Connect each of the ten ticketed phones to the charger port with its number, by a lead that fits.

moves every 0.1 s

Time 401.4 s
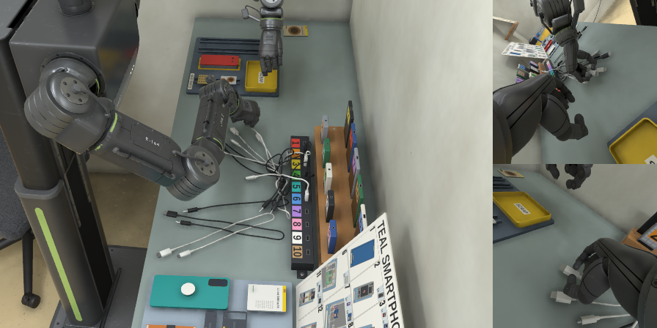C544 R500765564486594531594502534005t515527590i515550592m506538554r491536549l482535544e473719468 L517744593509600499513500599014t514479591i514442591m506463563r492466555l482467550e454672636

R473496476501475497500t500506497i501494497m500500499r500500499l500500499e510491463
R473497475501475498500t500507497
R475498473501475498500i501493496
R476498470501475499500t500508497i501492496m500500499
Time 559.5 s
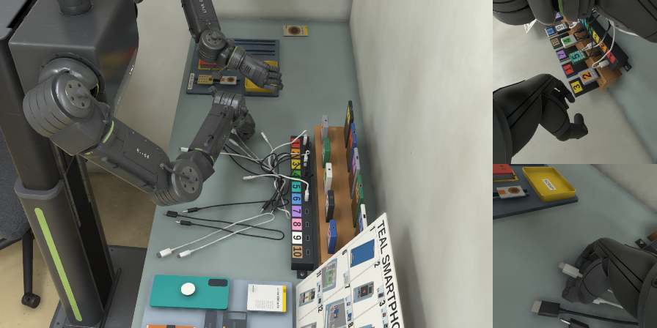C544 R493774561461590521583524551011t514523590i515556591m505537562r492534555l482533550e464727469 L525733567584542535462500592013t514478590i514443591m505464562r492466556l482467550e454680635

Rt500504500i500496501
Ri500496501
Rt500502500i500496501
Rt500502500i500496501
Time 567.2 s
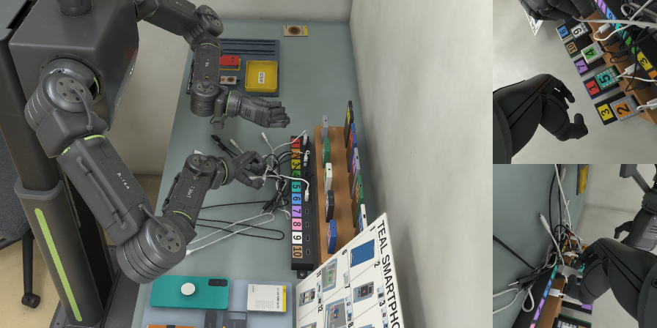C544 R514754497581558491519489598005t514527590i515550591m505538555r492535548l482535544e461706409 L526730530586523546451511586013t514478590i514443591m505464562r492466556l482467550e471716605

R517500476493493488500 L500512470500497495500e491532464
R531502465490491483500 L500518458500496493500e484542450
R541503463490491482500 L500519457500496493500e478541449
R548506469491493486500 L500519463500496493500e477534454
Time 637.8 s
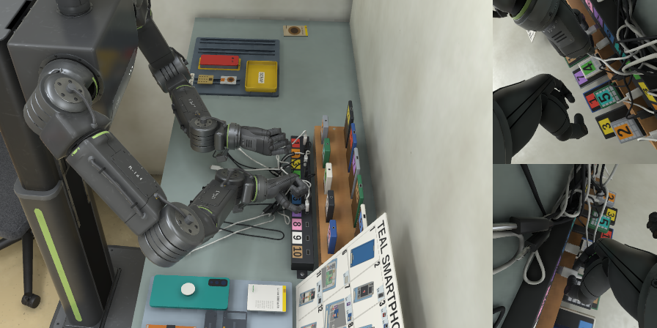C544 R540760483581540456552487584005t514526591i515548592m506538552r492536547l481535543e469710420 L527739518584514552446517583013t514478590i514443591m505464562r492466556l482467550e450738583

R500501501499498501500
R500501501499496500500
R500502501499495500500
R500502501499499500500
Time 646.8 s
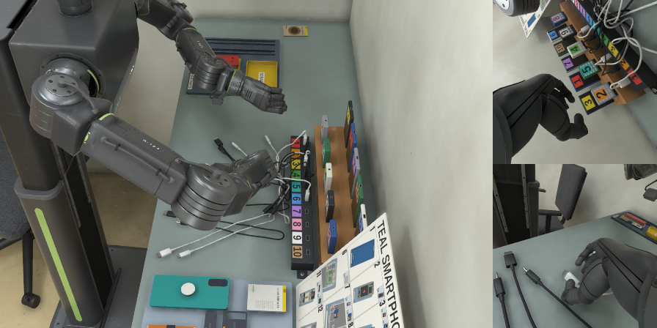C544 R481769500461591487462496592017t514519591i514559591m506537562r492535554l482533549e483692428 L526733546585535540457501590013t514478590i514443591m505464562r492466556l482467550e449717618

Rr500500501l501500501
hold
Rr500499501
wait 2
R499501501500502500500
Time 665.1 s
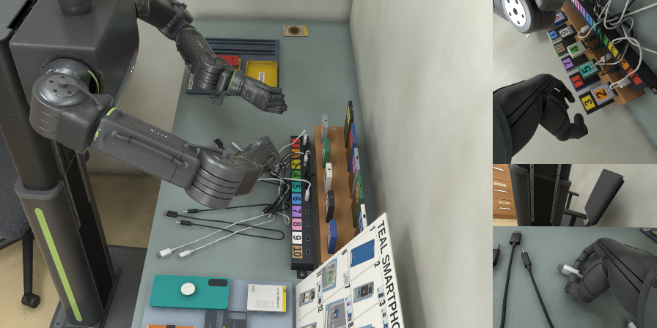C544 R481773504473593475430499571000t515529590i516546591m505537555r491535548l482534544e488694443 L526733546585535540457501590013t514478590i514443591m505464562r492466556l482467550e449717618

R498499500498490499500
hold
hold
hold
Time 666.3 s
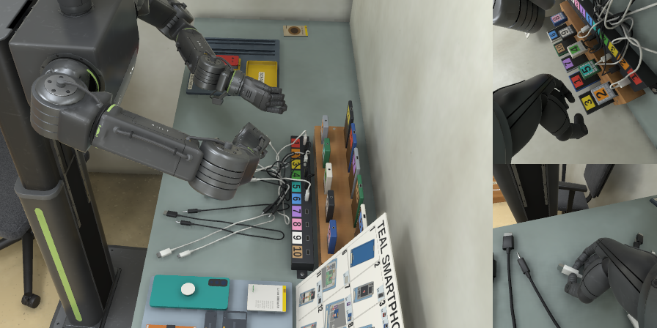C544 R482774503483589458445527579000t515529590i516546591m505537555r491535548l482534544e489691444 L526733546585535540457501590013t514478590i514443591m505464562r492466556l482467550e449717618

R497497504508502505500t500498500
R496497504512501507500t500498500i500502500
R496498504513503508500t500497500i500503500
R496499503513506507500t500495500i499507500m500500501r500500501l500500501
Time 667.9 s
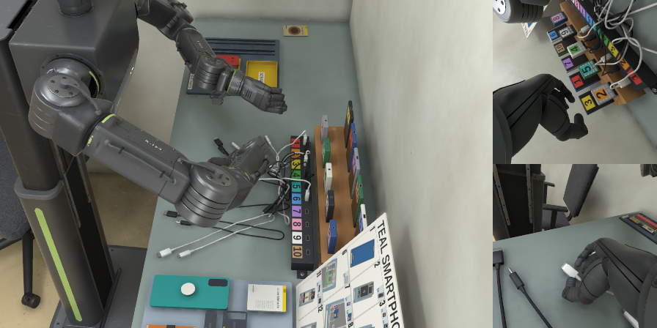C544 R481770505467593482453501588012t515522591i515556591m505536562r492534555l482534549e484697433 L526733546585535540457501590013t514478590i514443591m505464562r492466556l482467550e449717618

R500499498501501500500l500499501
hold
hold
hold
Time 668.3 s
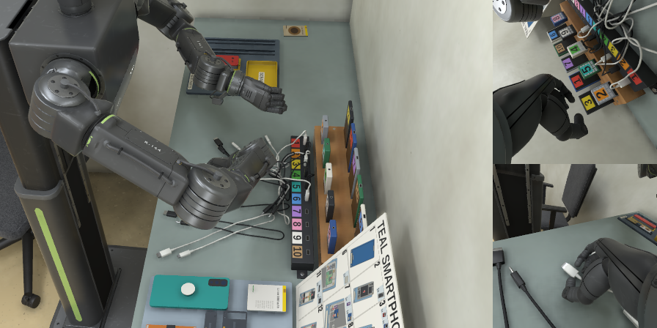C544 R481770505467593483454500589012t515522591i515556591m505536562r492534555l482533550e483697432 L526733546585535540457501590013t514478590i514443591m505464562r492466556l482467550e449717618

R499500500501501500500
R499500500502502501500
R499500500504505501500
R499500500505507502500
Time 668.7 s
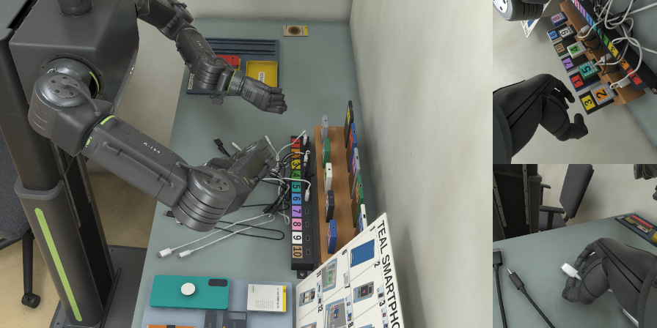C544 R481770505466593486457497590012t515522591i515556591m505536562r492534555l482533550e483697431 L526733546585535540457501590013t514478590i514443591m505464562r492466556l482467550e449717618

R498501501508509502500
R498501502509511503500
R498501502510512503500e487510485
R498502501510512503500t500501500i500499500
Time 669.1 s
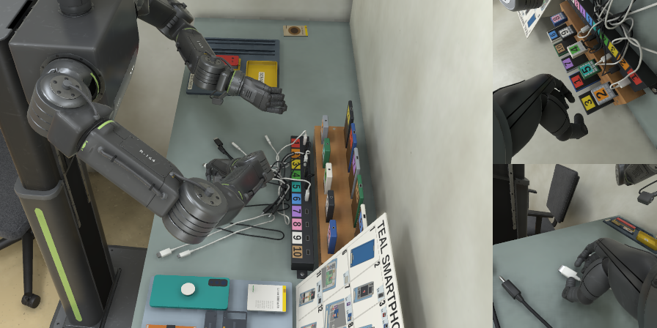C544 R480770506462592498466489593012t515522591i515556591m505536562r492534555l482533550e479700427 L526733546585535540457501590013t514478590i514443591m505464562r492466556l482467550e449717618

R498502501509510503500
R498502501507508503500
R498502501505506502500
R498502501504505501500
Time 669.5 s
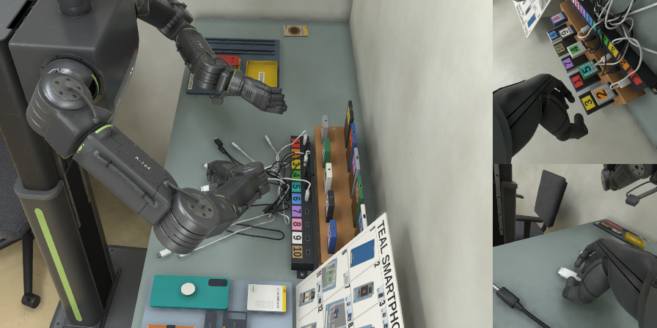C544 R480771507459591510477479595011t515523591i515556591m505536562r492534555l482533550e475703423 L526733546585535540457501590013t514478590i514443591m505464562r492466556l482467550e449717618

R499504500503504501500
R498506500503503501500
R499507500
R499506500t500502500i500497500
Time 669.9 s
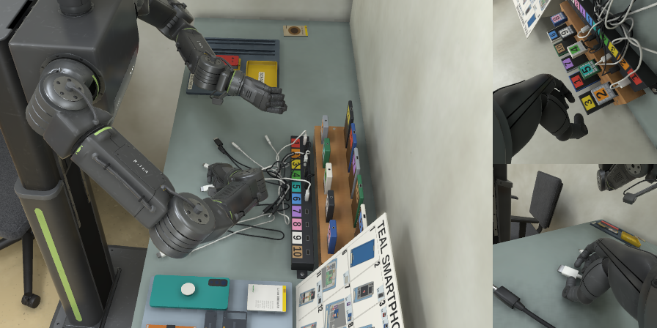C544 R480773507459590514481476595010t515523591i515555591m505536562r492534555l482533550e473706423 L526733546585535540457501590013t514478590i514443591m505464562r492466556l482467550e449717618

R499504500t500504500i500495500
R499503500t500504500
Rt500504500i501495500
Ri501495500
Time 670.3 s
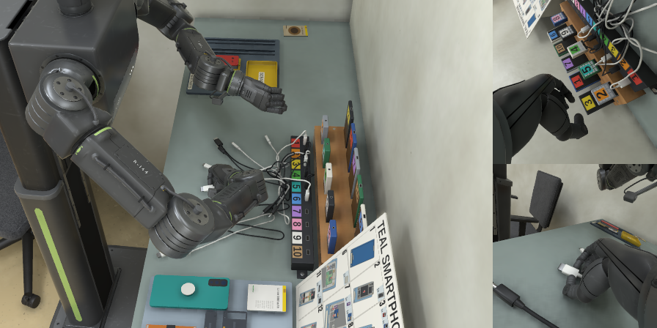C544 R480774507459590514481476595006t515526591i515551592m506536562r492534555l482533550e473706423 L526733546585535540457501590013t514478590i514443591m505464562r492466556l482467550e449717618

Rt499499499i500499499
Rt499501498i500498498m500500499r500500499l500500499
Rt499502498i500497497m500500497r500500497l501500498
Rt500504499i501496499
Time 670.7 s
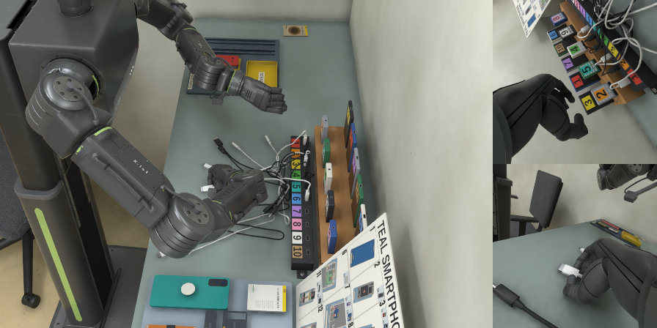C544 R480774507459590514480476595005t515526590i515550591m506536561r492534554l482533549e473706423 L526733546585535540457501590013t514478590i514443591m505464562r492466556l482467550e449717618

R499501499497500499500m500500497l501500498
R499501500490500498500m500500497r500500498l501500498
R498502501484500497500t500504499i501496498r500500498
R498502502480500496500i500496498m500500497r500500498l500500498e523476515
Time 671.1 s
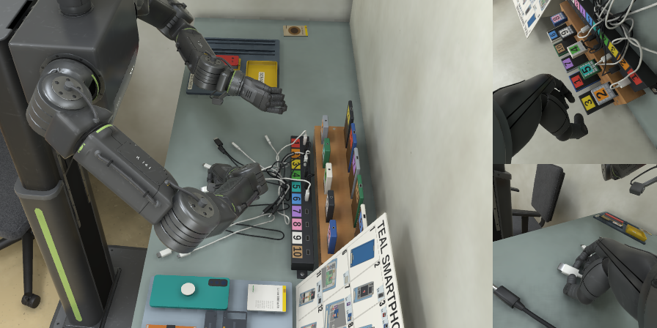C544 R480775507461592504480487597004t515527590i516550592m506536557r492534551l483533547e475704424 L526733546585535540457501590013t514478590i514443591m505464562r492466556l482467550e449717618

R498502501482500496500t500503499m500501498r500500498
R499502500487500497500t500502500i500497499m500501499r500501499l500501499
R499502500493500498500m500500501
Rl500501500
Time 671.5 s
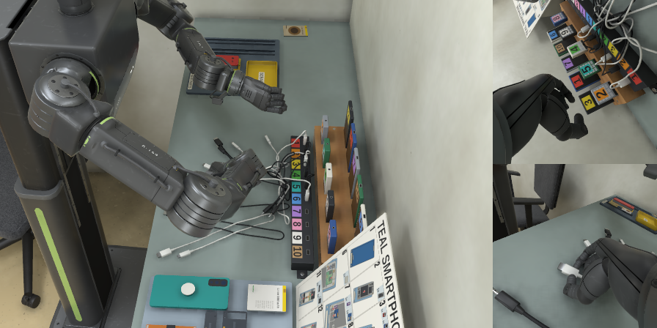C544 R480775507464593491480502598005t515526590i515549591m506537556r492535550l482534545e481698428 L526733546585535540457501590013t514478590i514443591m505464562r492466556l482467550e449717618

R499501499
Rt500503499
hold
Rt500504499i501496499m500500499r500500499
Rl500500499
Rm500501498r500501498
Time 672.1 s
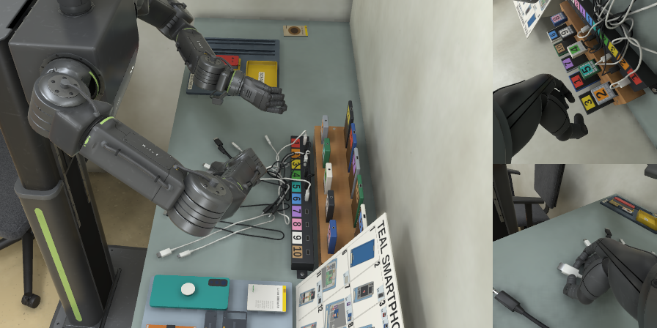C544 R480775507464593490480503598004t515526590i516549591m506537556r492535550l482534545e481698429 L526733546585535540457501590013t514478590i514443591m505464562r492466556l482467550e449717618

Rl500501499
Rt500505498i500495498
R499498499t500507497i500493497m500500499l500501499
R499494499t500508497i501493497r499500499
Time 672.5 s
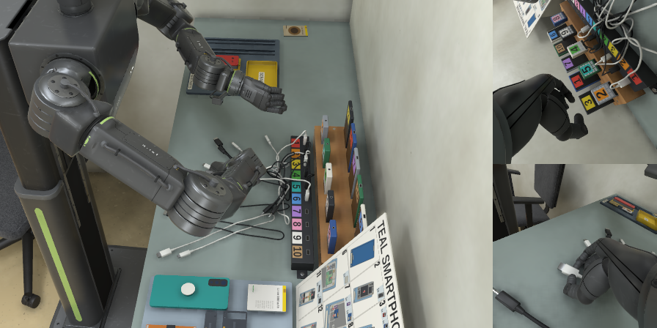C544 R480775507464593490480503598004t515527590i515549591m506538554r492536548l482535544e481698429 L526733546585535540457501590013t514478590i514443591m505464562r492466556l482467550e449717618

R500488498501501500500m500500499l500500499
R501482498501502499500t501505498i501495498
R504476494502505498500t501503499i501496499e500482485
R506470490502508496500m500500501r500500501l501500501
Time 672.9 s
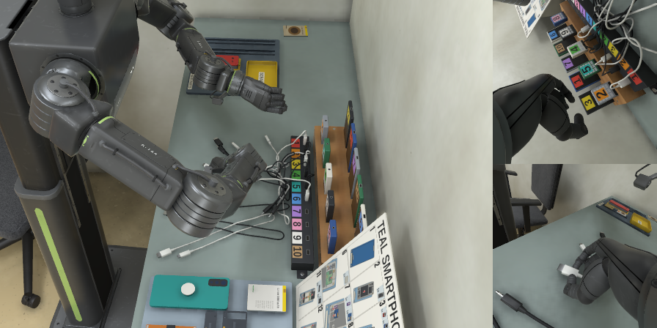C544 R481769506465593493483502599005t515527590i516549592m506538553r491536548l481535543e481695426 L526733546585535540457501590013t514478590i514443591m505464562r492466556l482467550e449717618

R510468483502513494500i500496498
R512470479501515492500
R509479483501513493500t500505498i500495497
R504488490r500500499
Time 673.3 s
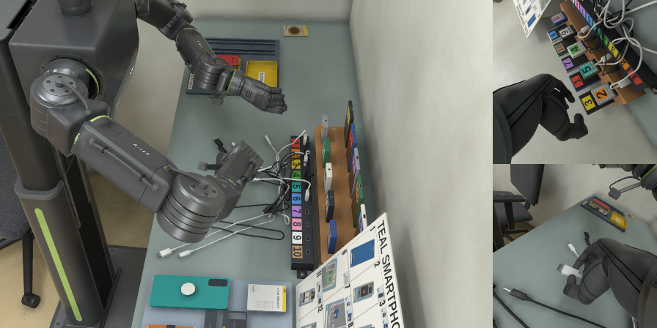C544 R485761501472596498497501600005t515526590i515549592m506538554r491536549l482535544e479686416 L526733546585535540457501590013t514478590i514443591m505464562r492466556l482467550e449717618

Rt500507497i501494497m500500499l500500499
Rt501504498i501496498
Ri501497498
Rm500500501r500500501l500500501
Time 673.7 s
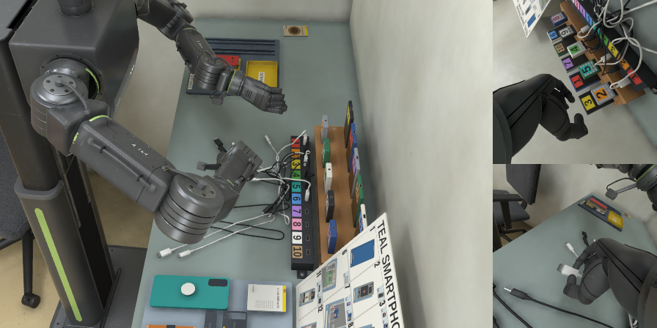C544 R485760500473596499500501600005t515526590i515549592m506538553r491535548l482535543e478685415 L526733546585535540457501590013t514478590i514443591m505464562r492466556l482467550e449717618

R502497495499503497500
R508492488498508492500
R512487482497513487500
R514486480496516484500
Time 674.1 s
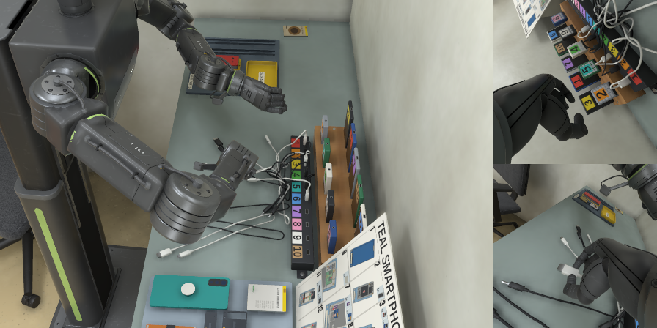C544 R488757497481598499509503600005t515527590i516549592m506538555r491535549l481535544e477681412 L526733546585535540457501590013t514478590i514443591m505464562r492466556l482467550e449717618

R513487481495516483500i500495498
R513490484494515482500t500505499r500500499
R513492486493514482500t501506498i501494497m500500499l501500499
R514494487493513481500t501505498i501495498
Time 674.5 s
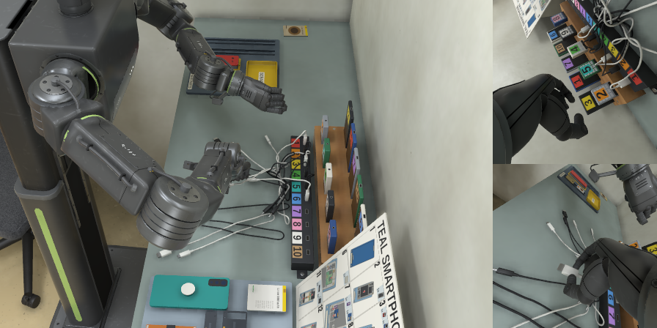C544 R493754491501600494526506596004t515527590i515549592m506538554r491535548l482535544e473677406 L526733546585535540457501590013t514478590i514443591m505464562r492466556l482467550e449717618

R514495487493513480500t501503499i501496499
R514496488492513480500t501504498i501496498
R514496488492513479500t501505498i501495497e491517496 L499498497500500499500
R514496488492512479500t501506498i501494497r500501499 L499497492500499498500
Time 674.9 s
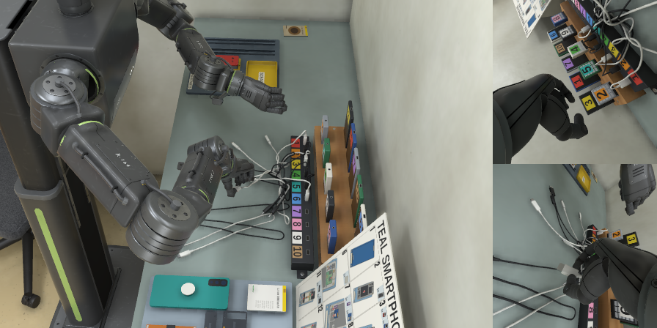C544 R499753487521596484541506591004t515527590i516549592m506538554r491535548l482535543e468683403 L526733545585534540457501590013t514478590i514443591m505464562r492466556l482467550e449717617

R515497488492510478500t501507497i501493497m500500499 L499495486500498497500
R516497488492509478500t501508497l500500499 L500494480499497496500
R519498487492507478500i501492496 L500494475499497494500
R521499487492504477500 L500496471499497493500
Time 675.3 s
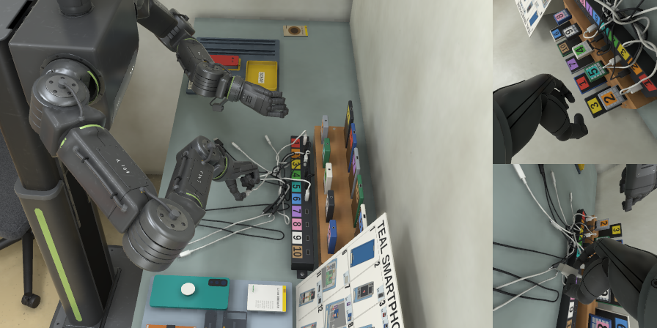C544 R504752483539589474550503586004t515527591i516549592m506538553r492536547l482535543e467688403 L526731540585531542455503589013t514478590i514443591m505464562r492466556l482467550e451723611

R523500488492500477500 L499498468499496492500
R524501488492495477500t501508496 L499501467498496492500
R525501489492491479500e495503498 L499503465498496492500e504521461
R525502490492488480500e495500496 L500507466498496493500
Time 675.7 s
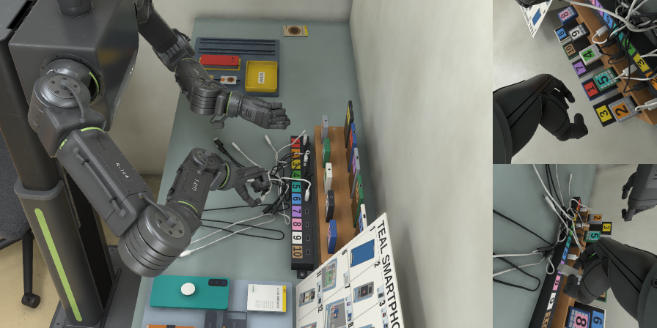C544 R514752478563571469547498588004t515527591i515549592m506538553r492536547l482535543e465692403 L527731528585524546451510586013t514478590i514443591m505464562r492466556l482467550e452731599

R526502491493486481500t501507497i501494496e495499496 L500510466499496493500
R526503491493485482500t501506498i501494497 L500512468499496493500
R526503491493485482500t501507497 L500513471499497493500
R525503491492485482500i502493496 L499514474499498494500
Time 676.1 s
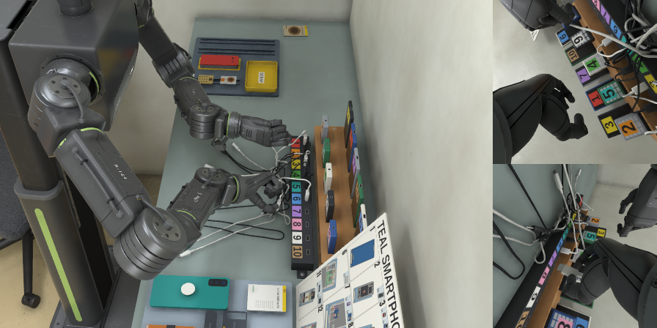C544 R524752476580554476531497595004t515527591i515549592m506538553r492536547l482535543e463692402 L527735518585518550448514584013t514478590i514443591m505464562r492466556l482467550e452736587

R525504493493486483500t500509496i502491495 L499514479499498495500
R525504496494487485500 L499513483499498496500
R526506504495490488500 L500509488
R527507515497493492500 L500505493
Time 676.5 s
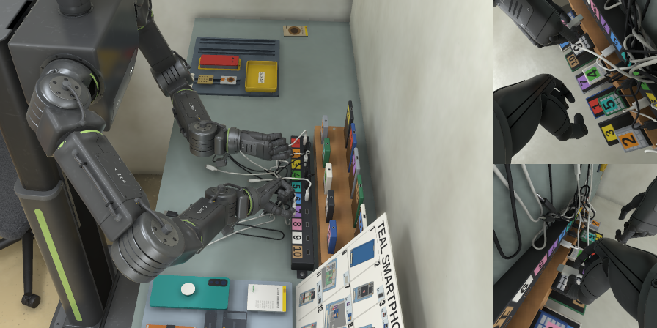C544 R533754475591539484517500599004t514527591i516549592m506538553r492536547l482535543e462694402 L527739512584514552447517583013t514478590i514443591m505464562r492466556l482467550e451738580

R526508522498496495500t501506498i501494497e521510523
R521507524t501507497i501493496
R515504519t501508497i501492496 L499500501
R507502511t501509496
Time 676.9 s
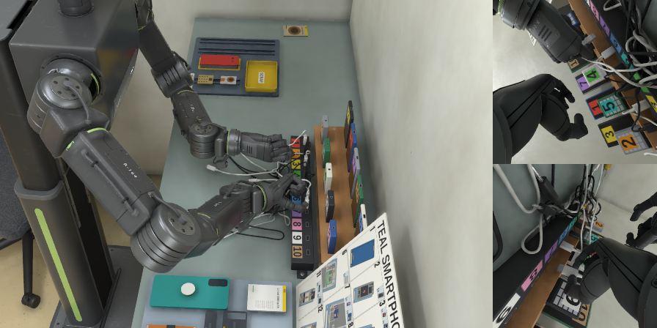C544 R540756482592536486515500599004t514527591i516549592m506538553r492536547l482535543e468697409 L527739512584515551447518583013t514478590i514443591m505464562r492466556l482467550e452738579

R502500505t501506497i500493497 L498499500500500499500
Rt501504498i500495498
Rm500500501r500499501l500500501
Rm500500502
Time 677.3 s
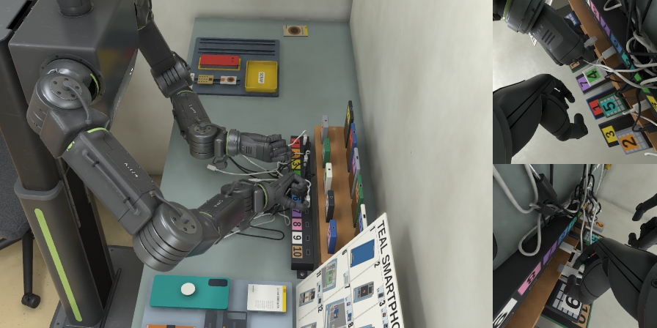C544 R540756483592536486515500599004t514526591i516549592m506537553r492536548l482535543e469698410 L527739512585514551447518583013t514478590i514443591m505464562r492466556l482467550e451738579

Rr500499502l500499502
hold
R499499501 L499500501
L499499502
